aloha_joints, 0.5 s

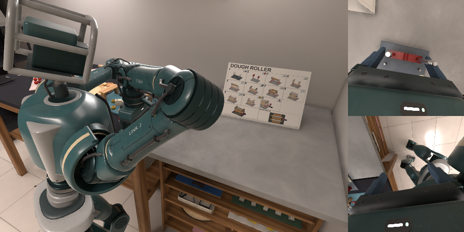R joints 152 40 -104 140 -38 77 -36, 200 -120 1133, 0 -1 -100, -84 -54 1, 110. L joints 94 29 -104 61 -62 57 -40, 642 133 970, 22 -44 -87, -90 -44 0, 104. Torso joints 404. Base. Camera -47 -668 1573, 49 69 -52, 81 -58 0
[1.643, 0.502, -1.818, 1.061, -1.086, 0.992, -0.692, 0.95, 2.653, 0.698, -1.819, 2.442, -0.656, 1.336, -0.621, 1.00, 0.404, 0.000, 0.000, 0.000]

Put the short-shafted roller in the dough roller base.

[1.765, 0.510, -1.776, 1.058, -1.065, 1.131, -0.651, 0.95, 2.653, 0.697, -1.819, 2.441, -0.656, 1.336, -0.622, 1.00, 0.403, 0.000, 0.000, 0.000]
